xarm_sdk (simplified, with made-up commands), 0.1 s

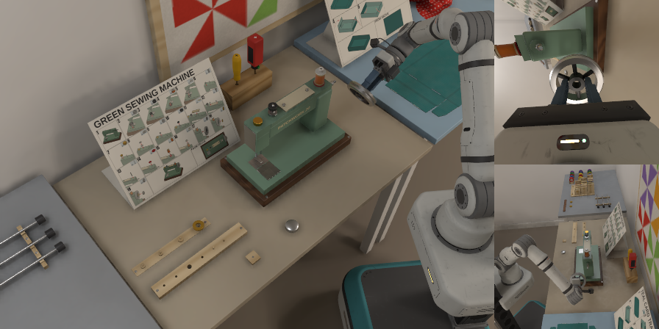R 230 -480 943, 70 50 -51, -42 -29 -86, 32. Base. Camera 722 653 2079, -6 -61 -79, -100 10 0
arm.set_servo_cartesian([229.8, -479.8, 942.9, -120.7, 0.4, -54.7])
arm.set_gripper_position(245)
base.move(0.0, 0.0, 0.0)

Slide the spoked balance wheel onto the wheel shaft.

arm.set_servo_cartesian([262.5, -506.0, 967.6, -104.7, 0.5, -54.6])
arm.set_gripper_position(10)
base.move(-0.2, 0.0, 0.0)
